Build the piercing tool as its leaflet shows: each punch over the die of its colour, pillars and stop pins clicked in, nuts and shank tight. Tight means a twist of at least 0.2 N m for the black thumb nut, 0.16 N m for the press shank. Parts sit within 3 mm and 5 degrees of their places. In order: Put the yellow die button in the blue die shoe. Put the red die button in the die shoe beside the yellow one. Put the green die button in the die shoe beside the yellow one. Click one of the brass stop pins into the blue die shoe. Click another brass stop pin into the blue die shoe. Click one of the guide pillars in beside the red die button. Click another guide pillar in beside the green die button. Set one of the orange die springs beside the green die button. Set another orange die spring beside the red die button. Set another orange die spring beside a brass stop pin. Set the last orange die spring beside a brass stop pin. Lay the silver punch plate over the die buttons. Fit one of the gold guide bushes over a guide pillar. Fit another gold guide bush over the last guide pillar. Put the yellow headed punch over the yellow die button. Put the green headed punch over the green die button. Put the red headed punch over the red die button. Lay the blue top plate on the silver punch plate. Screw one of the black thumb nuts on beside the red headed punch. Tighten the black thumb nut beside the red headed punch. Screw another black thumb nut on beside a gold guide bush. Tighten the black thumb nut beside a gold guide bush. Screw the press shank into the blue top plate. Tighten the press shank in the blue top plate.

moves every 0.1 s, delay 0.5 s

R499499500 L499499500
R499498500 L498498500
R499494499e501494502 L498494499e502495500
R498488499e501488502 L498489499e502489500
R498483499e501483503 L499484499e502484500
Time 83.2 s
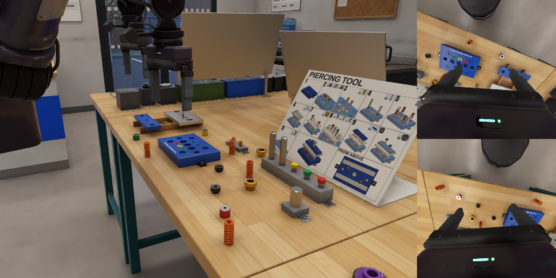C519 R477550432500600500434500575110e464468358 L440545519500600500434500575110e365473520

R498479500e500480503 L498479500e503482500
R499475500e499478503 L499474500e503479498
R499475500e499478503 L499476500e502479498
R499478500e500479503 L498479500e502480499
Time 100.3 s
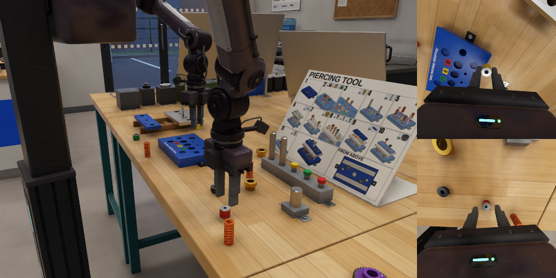C519 R509598409500600500555500417038e496470362 L485590520500600501566500575023e447483573

L498511499
hold
hold
hold
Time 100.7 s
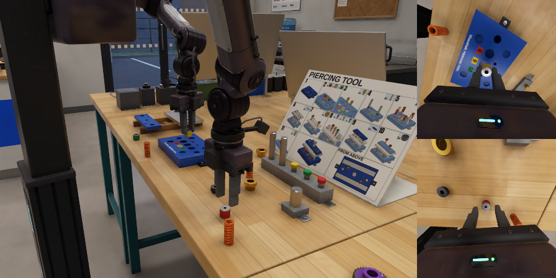C519 R509598409500600501555500417038e496470362 L481592506500600501566500575023e453488564

hold
hold
hold
hold
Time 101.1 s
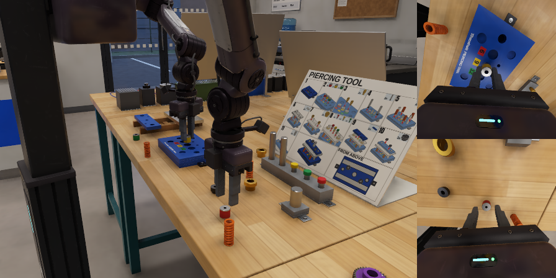C519 R509598409500600500555500417038e497470362 L481595506500600501566500575023e453489564

hold
L498501500
L498503500
L499505500
L499505500
L499505500
L499505501
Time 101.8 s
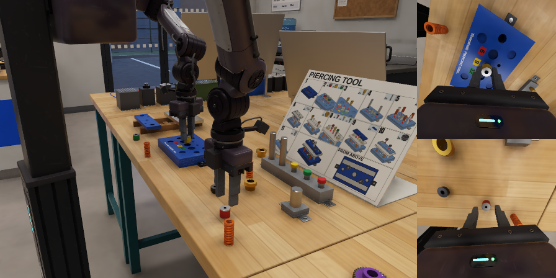C519 R509598409500600500555500417038e496470362 L481595506500600501566500575023e453490564

L498505501
L498505501
L498505501500500500510
L499503501500500500509
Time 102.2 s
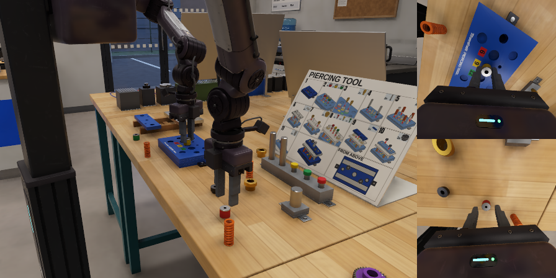C519 R509598409500600500555500417038e496470362 L481598506500600500566500575023e453491563

hold
hold
hold
hold
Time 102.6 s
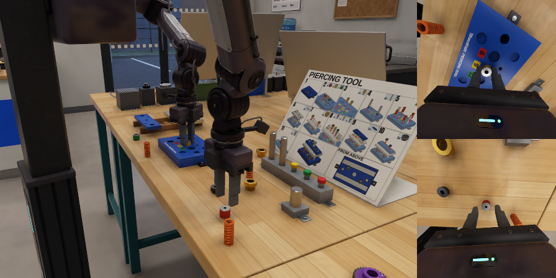C519 R509598409500600500555500417038e496470362 L481600506500600500566500575023e453493563

hold
hold
R497505500499500499500
R496512500
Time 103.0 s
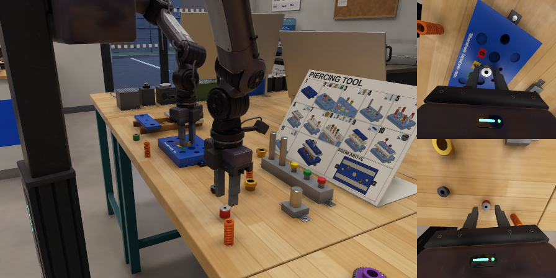C519 R509598409500600500555500417038e497470362 L481601506500600500566500575032e453493562

R497514500
R499513500500501500471
R498508500
R498502500
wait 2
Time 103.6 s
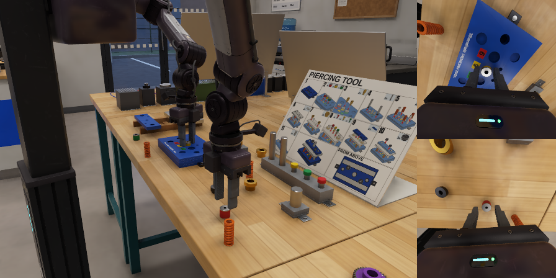C519 R508601409501600500555499417038e500472364 L481601506500600500566500575032e453493563

hold
R499498501 L499499500
R498492504 L499491500
R496486510 L497482501500501499506
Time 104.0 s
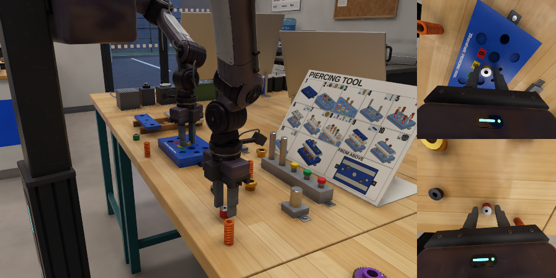C519 R508604409500600500555499416024e502473365 L481601506500600500566500575032e453493563

R490485526 L489481506500503499500
R485486543 L480484513500505500500e492485515
R483487556 L468489522500510500500e485483522
R482489562 L459494528500516500500
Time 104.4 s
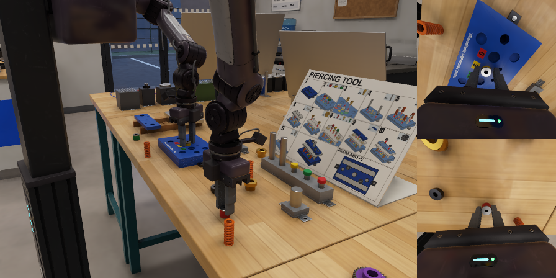C519 R508604409500600500555499416023e501472365 L481600506499600500566500575032e453492563

R480491563 L455498531500520500500
R480491563 L455499530500521500500
R480492562 L455500529500521500500e457497529
R480493562 L455501529500521500500e442508529
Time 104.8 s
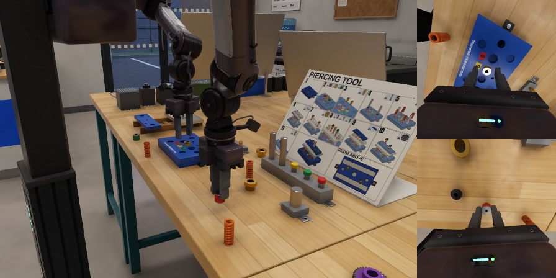C519 R504598423501600500555499416023e509477370 L475592510500600501571499571038e448485570

R479493562 L455502529500519501500e431513527
R479493563 L456503528500516501500e426511520
R480493563 L463505524500511500500e432508511
R480494563e495504574 L472506519501506500500e450503504
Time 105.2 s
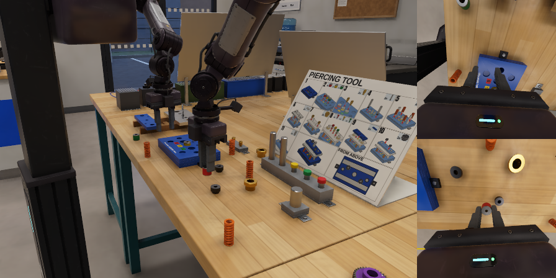C519 R496594451501600500555499417023e527489397 L456592523501600500589499546038e432482584

R480496561e490492575 L482510512
R482497560e485490568 L490513506500501500500e483504499
R485500551e482497551 L495509503e489505498
R487504539
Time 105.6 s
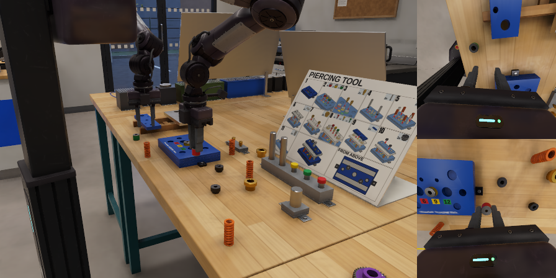C519 R488591479501600499555499416023e532497430 L438593536500600500598500522038e401486592

R492510522
R497514507
R500510499
hold
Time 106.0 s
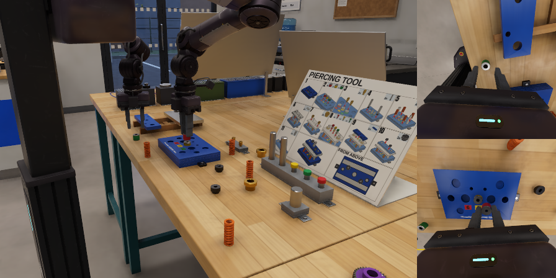C519 R479590508501600499555499416023e525495459 L430598541500600500598500518038e392488592

hold
hold
hold
R499499499
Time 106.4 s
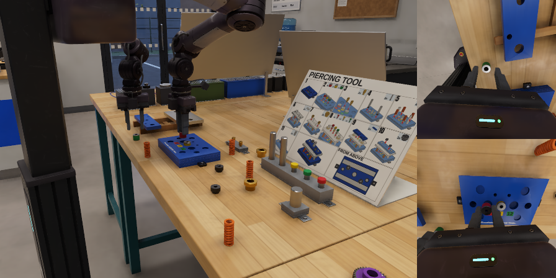C519 R477595515501600499555499416023e522497464 L430598541500600500598500518038e391488592

hold
hold
hold
hold
